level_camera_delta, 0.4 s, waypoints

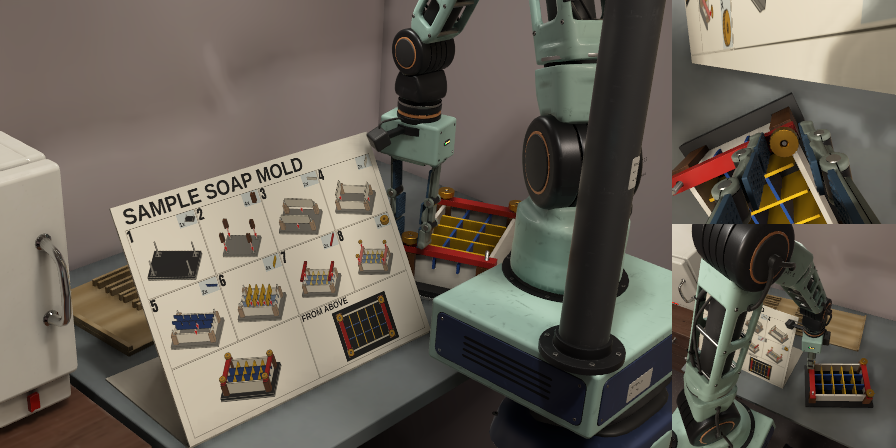R 135 693 1432, 0 100 0, -84 0 54, 33. Base. Camera 796, 1 43 90, 100 -3 0

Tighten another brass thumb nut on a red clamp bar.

R500500500500454500488 B500500500
